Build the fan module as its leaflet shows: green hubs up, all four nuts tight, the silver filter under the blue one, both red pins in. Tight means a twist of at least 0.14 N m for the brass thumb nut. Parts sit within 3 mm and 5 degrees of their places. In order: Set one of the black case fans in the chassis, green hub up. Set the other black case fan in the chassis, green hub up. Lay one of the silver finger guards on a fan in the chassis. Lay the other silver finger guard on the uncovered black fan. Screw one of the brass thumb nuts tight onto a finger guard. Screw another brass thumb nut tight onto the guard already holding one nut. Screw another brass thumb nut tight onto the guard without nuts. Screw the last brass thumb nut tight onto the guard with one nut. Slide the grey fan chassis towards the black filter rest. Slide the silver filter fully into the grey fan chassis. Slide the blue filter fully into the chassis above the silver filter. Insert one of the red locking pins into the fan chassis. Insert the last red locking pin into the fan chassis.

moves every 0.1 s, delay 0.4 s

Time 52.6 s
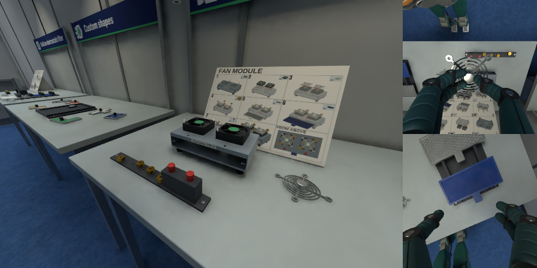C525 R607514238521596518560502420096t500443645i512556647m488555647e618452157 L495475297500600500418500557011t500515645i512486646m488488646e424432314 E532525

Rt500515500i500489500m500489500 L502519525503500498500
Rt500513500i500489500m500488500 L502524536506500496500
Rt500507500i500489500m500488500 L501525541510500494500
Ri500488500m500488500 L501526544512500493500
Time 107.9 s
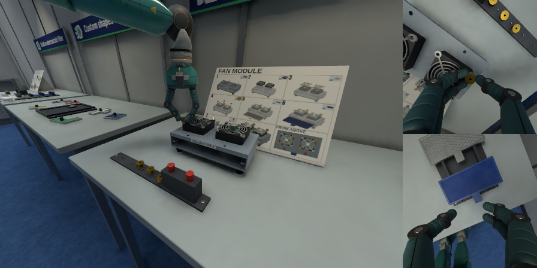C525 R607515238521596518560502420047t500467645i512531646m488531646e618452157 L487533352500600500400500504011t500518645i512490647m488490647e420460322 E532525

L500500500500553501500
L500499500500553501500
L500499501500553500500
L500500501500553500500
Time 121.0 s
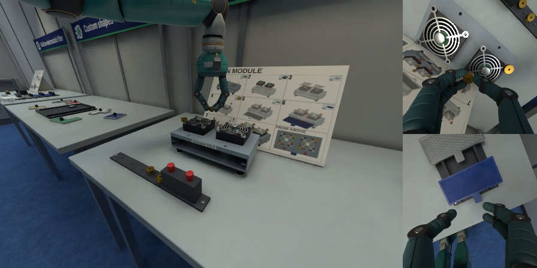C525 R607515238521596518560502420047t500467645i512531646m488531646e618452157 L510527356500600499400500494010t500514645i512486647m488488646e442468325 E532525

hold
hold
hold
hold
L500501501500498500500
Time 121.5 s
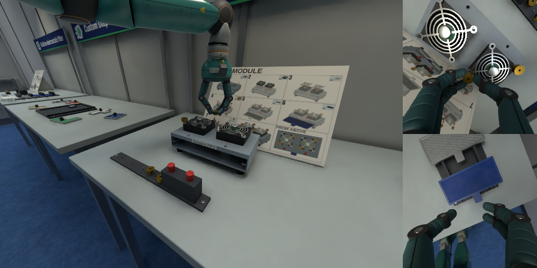C525 R607514238521596518560502420047t500467645i512531646m488531646e618452157 L511529357500600500400500494010t500514645i512486647m488488646e445469325 E532525

L499503501500493500500
L498505501500491500500
L498505501500493500500
L499505500500495500500
L499505500
L500505500
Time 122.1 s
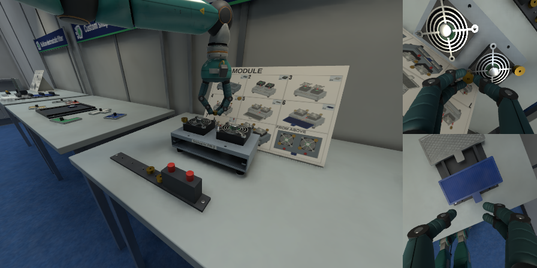C525 R607515238521596518560502420047t500467645i512531646m488531646e618452157 L511530358500600500401500489010t500514645i512486647m488488646e444470325 E532525

L500505500
L500504500
hold
hold
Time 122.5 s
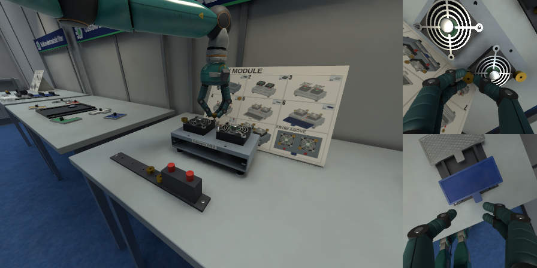C525 R607514238521596518560502420047t500467645i512531646m488531646e618452157 L511532358500600500402500481010t500514645i512486647m488488646e444471325 E532525

L500502501500508500500t500490496i500509497m500507497
L500502501500518500500
L500501501500534500500
L500501501500548500500
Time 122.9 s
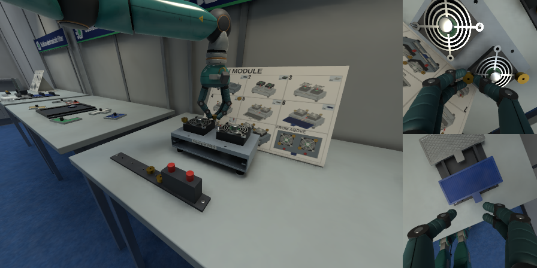C525 R607515238521596518560502420047t500467645i512531646m488531646e618452157 L511533358500600500402500481010t500514645i512486647m488488646e444471325 E532525

L500501501500554501500
L501501501500556501500
L501501501500556501500
L501501501500556500500
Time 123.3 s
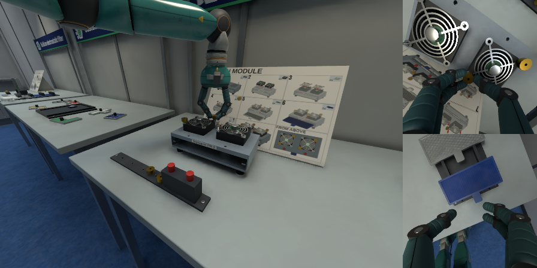C525 R607515238521596518560502420047t500467645i512531646m488531646e618452157 L511533358500600500402500518009t500514645i512486647m488488646e444471325 E532525

L501501500500556500500
L501501500500556501500
L501501500500556501500
L500501500500556500500
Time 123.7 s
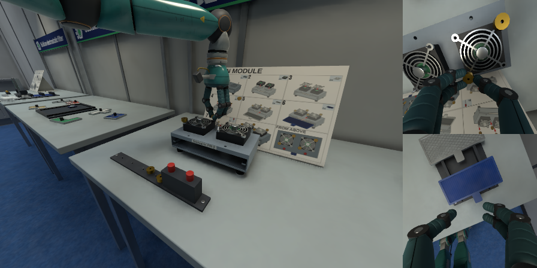C525 R607515238521596518560502420047t500467645i512531646m488531646e618452157 L511533358500600500447500585009t500514645i512486647m488488646e445471325 E532525

L500501499500556500500
L500501499500555501500
L500501499500555501500
L500501499500555500500
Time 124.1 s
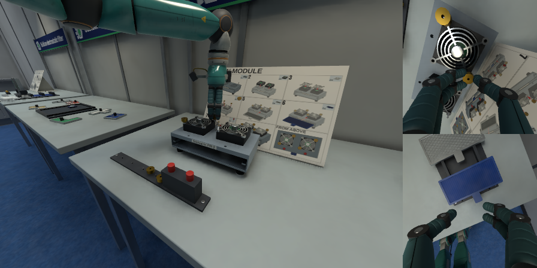C525 R607515238521596518560502420047t500467645i512531646m488531646e618452157 L512533358500600500527500596009t500514645i512486647m488488646e446471325 E532525

L499501499500555500500
L499501499500555500500
L499501500500555500500
L499501500500555500500
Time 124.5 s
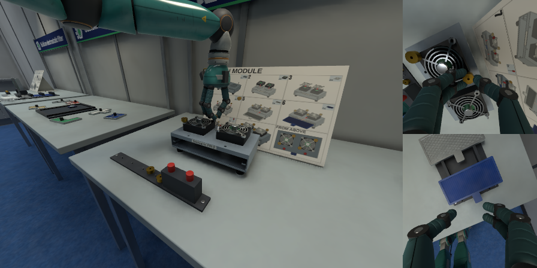C525 R607515238521596518560502420047t500467645i512531646m488531646e618452157 L512533358500600500594500535009t500514645i512486647m488488646e445471325 E532525

L499501500500555500500
L498501500500555501500
L498501500500555501500
L499501501500555500500
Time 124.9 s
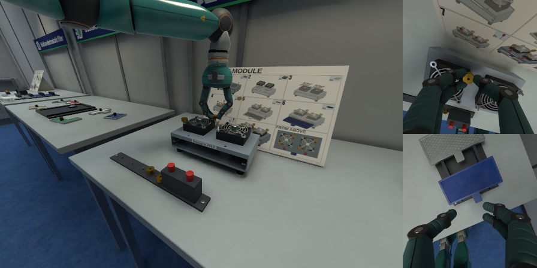C525 R607515238521596518560502420047t500467645i512531646m488531646e618452157 L512533357500600500593500464009t500514645i512486647m488488646e445471325 E532525

L499501501500556500500
L498501501500556500500
L499501501500555501500i500510496m500506498
L499501501500555501500
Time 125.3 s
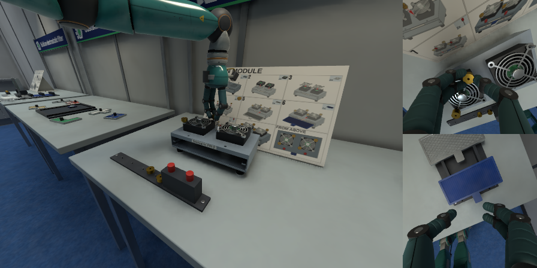C525 R607515238521596518560502420047t500467645i512531646m488531646e618452157 L511533357500600500536500407009t500514645i512486647m488488646e444471325 E532525

L499501502500555501500
L499501502500551500500
L499501501500532500500
L500501501500512500500
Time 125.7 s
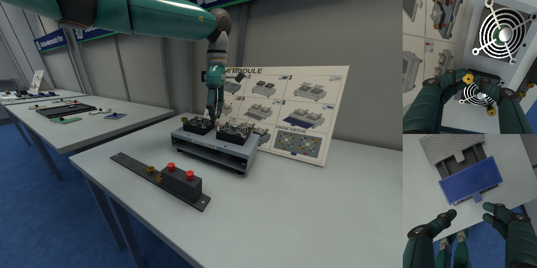C525 R607515238521596518560502420047t500467645i512531646m488531646e618452157 L511533357500600500456500410009t500514645i512486646m488488646e443471325 E532525

hold
hold
L500501500500498500500t500492497i500507498m500504499
L500501500500496500500t500497499i500502499m500502499
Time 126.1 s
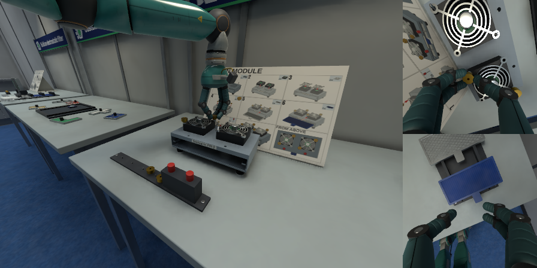C525 R607515238521596518560502420047t500467645i512531646m488531646e618452157 L511533358501600500413500451009t500514645i512486646m488488646e443471325 E532525

L500501500500488500500t500501500i500499500m500499500
L500501500500477500500t500502500i500498500m500498500
L500501500500462500500t500503500i500497500m500497500
L501500500500450500500t500504500i500496500m500496500
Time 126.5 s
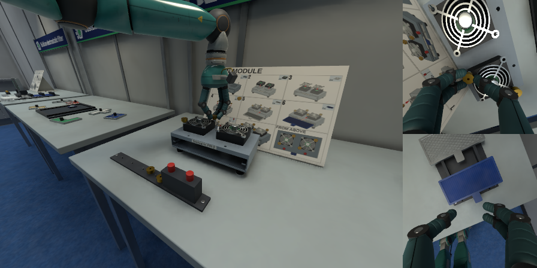C525 R607514238521596518560502420047t500467645i512531646m488531646e618452157 L511533358501600500413500450010t500514645i512486647m488488646e443471325 E532525

L501499500500446499500t500506500i500494500m500494500
L502499499500446499500i500496500
L501499500500446499500i500498500e501496500
L501499500500445500500
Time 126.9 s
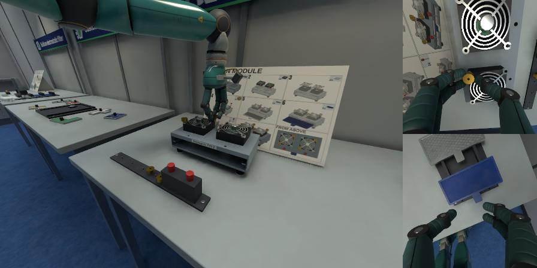C525 R607515238521596518560502420047t500467645i512531646m488531646e618452157 L511534358500600500442500419016t500517646i512483647m488485646e443472325 E532525

L500499500500445500500
L500501500500445499500
L500500501500445499500
L500500501500445500500
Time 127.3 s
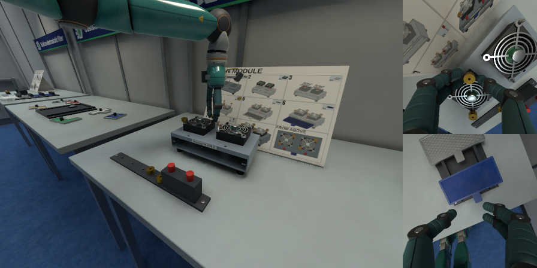C525 R607514238521596518560502420047t500467645i512531646m488531646e618452157 L511533358501600500520500402025t500522646i512479647m488480646e444471325 E532525

L501501500500446500500
L501500500500446499500
L500500500500445499500
L499500500500445500500
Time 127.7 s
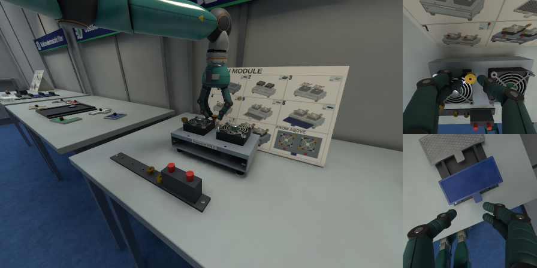C525 R607515238521596518560502420047t500467645i512531646m488531646e618452157 L511533358500600500586500449026t500522646i512479647m488480646e444471325 E532525

L500500500500445500500
L500500500500445499500
L500500500500446499500
L500500500500446500500
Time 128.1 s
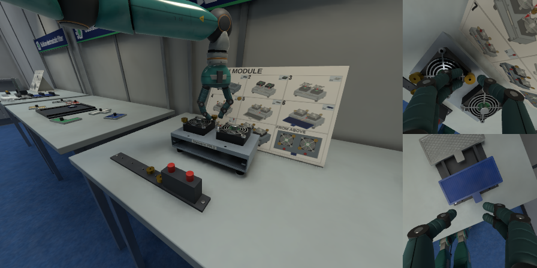C525 R607515238521596518560502420047t500467645i512531646m488531646e618452157 L511533358500600500596500528026t500522646i512479647m488480646e444471325 E532525

L500500500500445500500
L500500500500445500500e500497501
L500500500500445499500
L500500500500445499500
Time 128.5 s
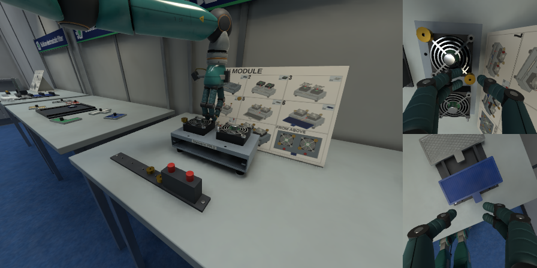C525 R607515238521596518560502420047t500467645i512531646m488531646e618452157 L511533358500600500545500589026t500522646i512479647m488480646e444472325 E532525

L500499501500446499500
L500501500500446500500
L500501500500445500500
L500501500500445499500
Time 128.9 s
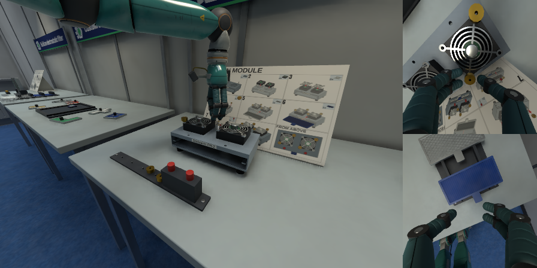C525 R607514238521596518560502420047t500467645i512531646m488531646e618452157 L511533358500600500464500593026t500522646i512479647m488480646e444471325 E532525

L499500500500445499500
L500500500500449500500
L500500500500468500500
hold
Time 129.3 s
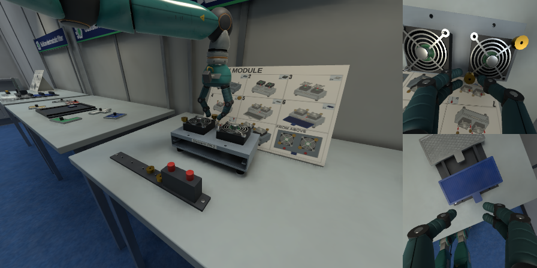C525 R607514238521596518560502420047t500467645i512531646m488531646e618452157 L511533358500600500407500538026t500522646i512479647m488480646e444471325 E532525

hold
hold
Lt500495500i500505500m500505500
hold
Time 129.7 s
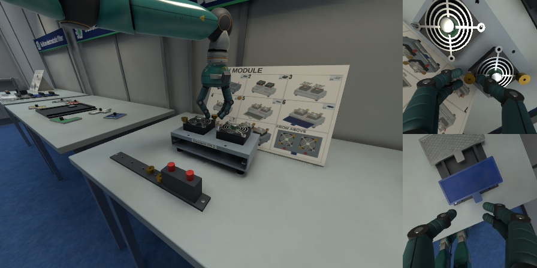C525 R607514238521596518560502420047t500467645i512531646m488531646e618452157 L511533358500600500402500479026t500522646i512479647m488480646e444471325 E532525

Lt500495500i500505500
Lt500495500i500505500m500505500
L500500500500501500500t500499500i500505500m500505500
Li500505500m500505500
L501500500500502500500t500497499i500502499m500501500
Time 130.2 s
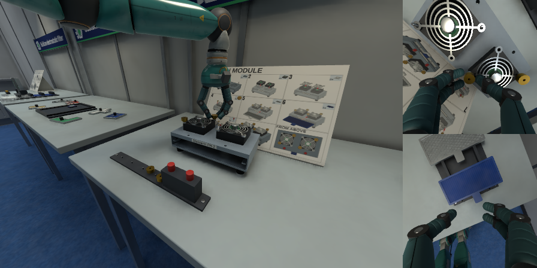C525 R607514238521596518560502420047t500467645i512531646m488531646e618452157 L511533358500600500402500480018t500518646i512482647m488483647e444471325 E532525

L500500500500503500500t500492497i500504498m500502498
L500500500500508500500t500488495i500506497m500505497
L500500500500516500500t500487495i500508497m500507497
L501500500500532500500
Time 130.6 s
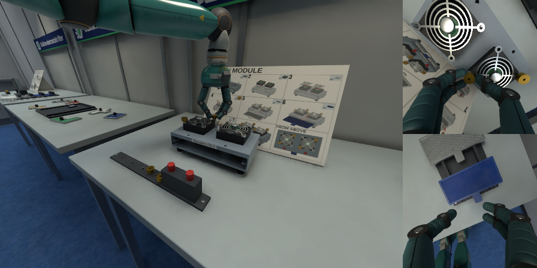C525 R607514238521596518560502420047t500467645i512531646m488531646e618452157 L511533358500600500402500481014t500518646i512486647m488487647e444471325 E532525

L501499500500547500500i500508497
L501499500500554500500
L501499500500556501500t500490496
L501500499500556501500
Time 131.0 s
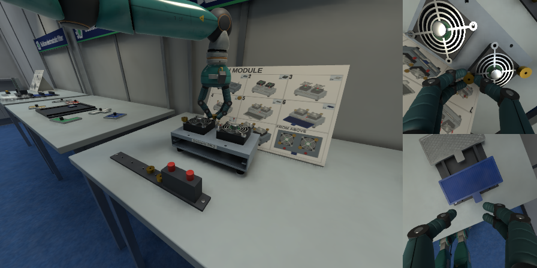C525 R607514238521596518560502420047t500467645i512531646m488531646e618452157 L511533358500600500400500500010t500515645i512486646m488488646e444471325 E532525

L500500499500555501500
L500499499500555501500
L500499499500555501500
L500500499500556501500
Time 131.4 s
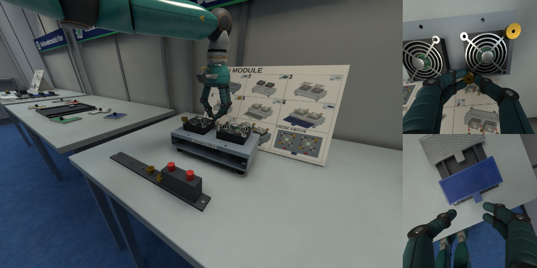C525 R607514238521596518560502420047t500467645i512531646m488531646e618452157 L511533358500600500431500572010t500515645i512487646m488488646e444471325 E532525

L499500499500556501500
L499499499499555501500
L499500499499555501500
L498500499500555500500
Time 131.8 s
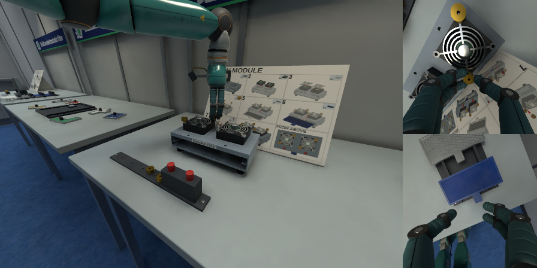C525 R607514238521596518560502420047t500467645i512531646m488531646e618452157 L512533358500600500507500600010t500515645i512487646m488488646e444471325 E532525

L498499499500556500500
L498500500500555501500
L498500500500555501500
L498499500500555501500
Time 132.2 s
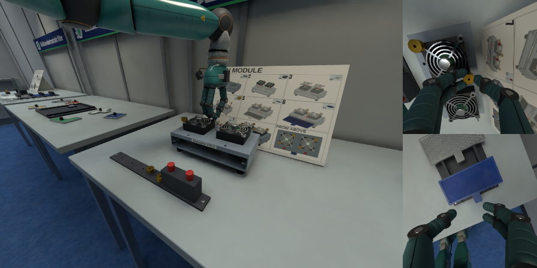C525 R607514238521596518560502420047t500467645i512531646m488531646e618452157 L512533358500600500578500562010t500515645i512487646m488488646e445471325 E532525

L498500501500555500500
L498500501500555500500
L498499501501555501500
L498500501501555501500
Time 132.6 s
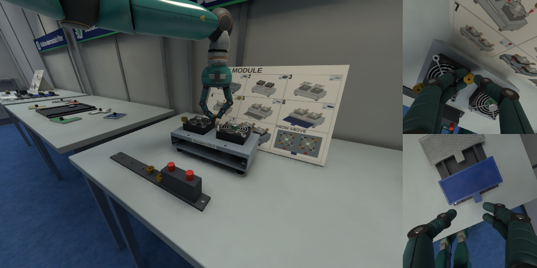C525 R607514238521596518560502420047t500467645i512531646m488531646e618452157 L512533358500600500599500484010t500515645i512487646m488488646e444471325 E532525

L499500502500555500500
L499499502500556500500
L499499502500555501500
L499500502501555501500
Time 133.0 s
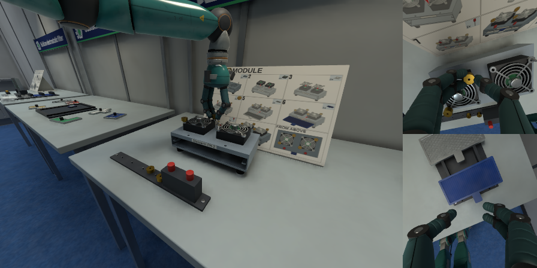C525 R607514238521596518560502420047t500467645i512531646m488531646e618452157 L512533357500600500554500416010t500515645i512487646m488488646e444471325 E532525

L500500502501555500500
L500499502500556500500
L500499501500552501500
L500500501500532500500
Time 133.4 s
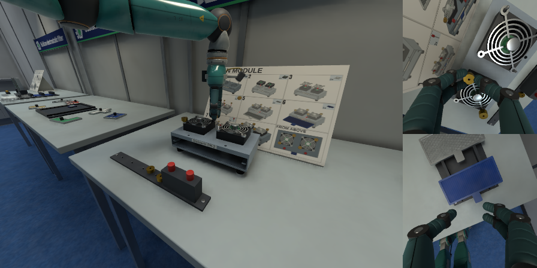C525 R607514238521596518560502420047t500467645i512531646m488531646e618452157 L511533357500600499475499403010t500515645i512487646m488488646e444471325 E532525

L501500501500511500500
hold
hold
Lt500492497i500505499m500504499
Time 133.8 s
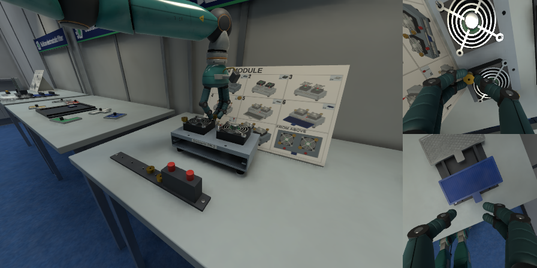C525 R607514238521596518560502420047t500467645i512531646m488531646e618452157 L511533358500600500414500448010t500515645i512487646m488488646e444471325 E532525

L500499501500496500500t500497499i500502499m500501499
L500499501500487500500t500501500i500499500m500499500
L501500501500477500500t500502500i500498500m500498500
L501500500501463499500t500503500i500496500m500497500
L500500500501451499500t500503500i500496500m500496500e499496499
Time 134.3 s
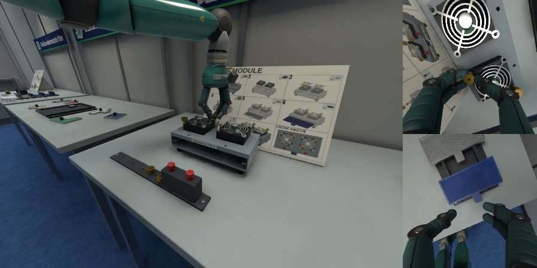C525 R607514238521596518560502420047t500467645i512531646m488531646e618452157 L511533358500600499412500452010t500515645i512487646m488488646e444471325 E532525

L500500500500446500500t500504499i500495500m500494500
L501499500500445500500i500496500
L500502499499445500500t500502500i500497500
L500499500500445499500
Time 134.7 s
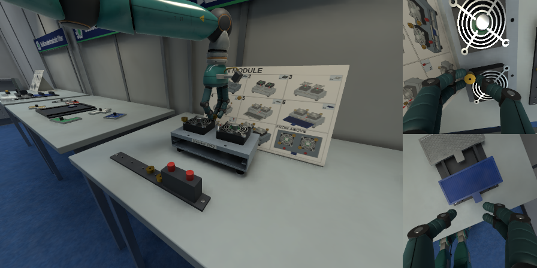C525 R607514238521596518560502420047t500467645i512531646m488531646e618452157 L511533358500600500434500425016t500519646i512485646m488486646e444471325 E532525

L500499500500445499500m500499500
L500500500500446499500
L500500500500446500500
L500500500500445500500
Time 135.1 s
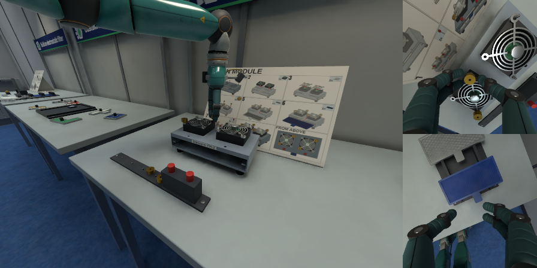C525 R607515238521596518560502420047t500467645i512531646m488531646e618453157 L512534358500600500510500400025t500522645i512480646m488481646e445471325 E532525

L500500500500445500500
L500500500500445500500
L500500500500445499500
L500500500500445499500
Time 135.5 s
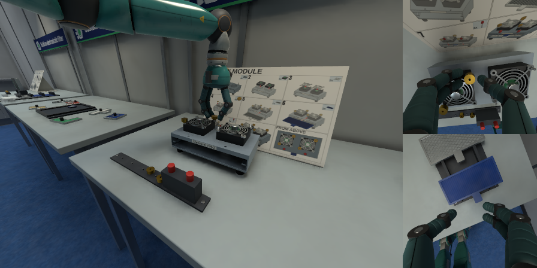C525 R607515238521596518560502420047t500467645i512531646m488531646e618453157 L512533358500600500579500439026t500523646i512480646m488480646e444471325 E532525

L500500500500445500500
L500500500500446500500
L500499500500446500500
L500499500500445500500e500496501
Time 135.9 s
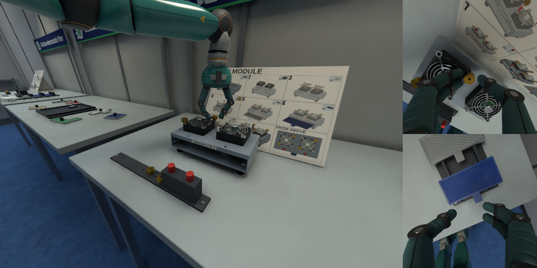C525 R607515238521596518560502420047t500467645i512531646m488531646e618453157 L512533358500600500598500517026t500523646i512480646m488480646e445472325 E532525

L500500500500445500500
L500500500500445500500
L500499501501445499500
L500500500500445499500
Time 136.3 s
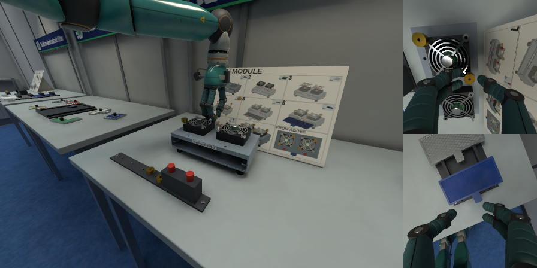C525 R607515238521596518560502420047t500467645i512531646m488531646e618453157 L512533358500600500554500584026t500523646i512480646m488480646e445472325 E532525

L499501500500445500500
L500501500500446500500
L500500500500446499500
L500500500500445499500
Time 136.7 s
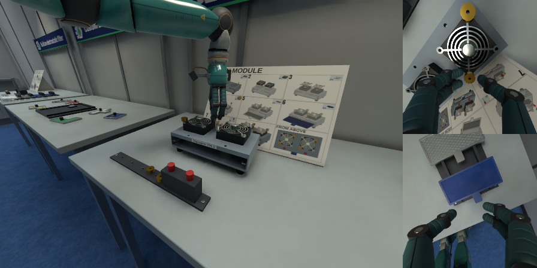C525 R607514238521596518560502420047t500467645i512531646m488531646e618452157 L512533358500600500475500597026t500523646i512480646m488480646e445471325 E532525

L500500500500445500500
L500500500500449500500
L500500500500468499500
hold
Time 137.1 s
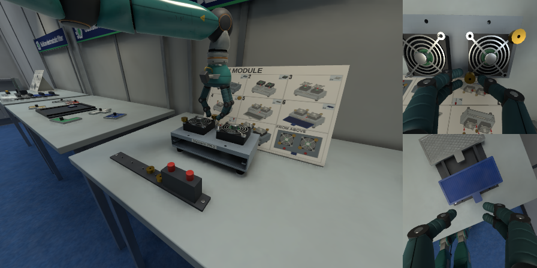C525 R607514238521596518560502420047t500467645i512531646m488531646e618452157 L512533358500600500407500538026t500523646i512480646m488480646e444471325 E532525

L500500500500498500500
hold
hold
L500499500500501500500t500495500i500504500m500503500
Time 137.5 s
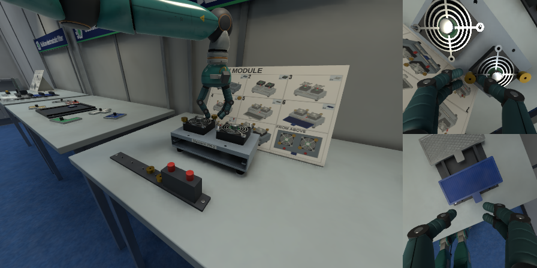C525 R607514238521596518560502420047t500467645i512531646m488531646e618452157 L512533358500600500402500481026t500523646i512480646m488480646e444471325 E532525

Lm500504500
L500500500t500495500i500505500
Lt500495500i500505500m500504501
L500500500500501500500t500500499i500505500m500504500
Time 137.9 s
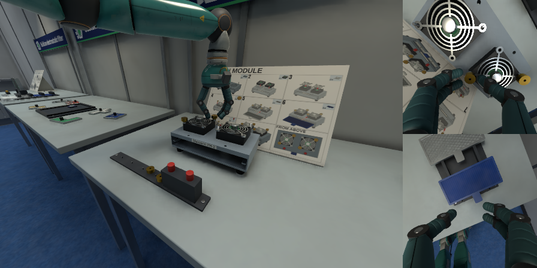C525 R607514238521596518560502420047t500467645i512531646m488531646e618452157 L512533358500600500402500479026t500522646i512480646m488480646e444471325 E532525

Lt500500499i500505500m500504500
L501500500500502500500i500505500m500505500
L501500500500504500500i500499500m500505500
L500500500500508500500t500500501i500499500m500505500
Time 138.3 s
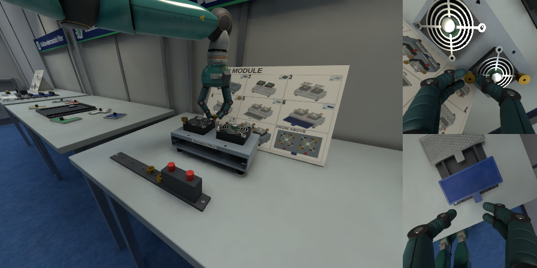C525 R607514238521596518560502420047t500467645i512531646m488531646e618452157 L511533358500600500402500480016t500518646i512485646m488483646e444471325 E532525

L499500500500516500500t500498499i500503499m500501499
L499500500500532500500t500494498i500506498m500503498
L500501500500547501500t500491497i500508498m500505498
L500500500500554501500t500493497m500505498
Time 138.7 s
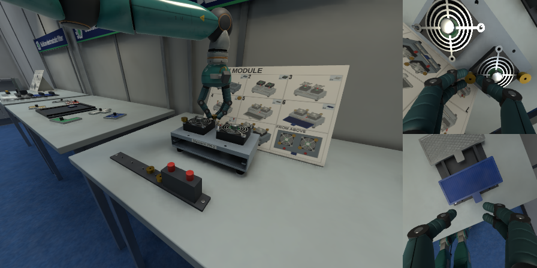C525 R607514238521596518560502420047t500467645i512531646m488531646e618452157 L512533358500600500401500483014t500519645i512488647m488488647e444471325 E532525

L500500500500555501500
L500500500500555501500i500507497
L499500500500555500500
L499500500500555500500
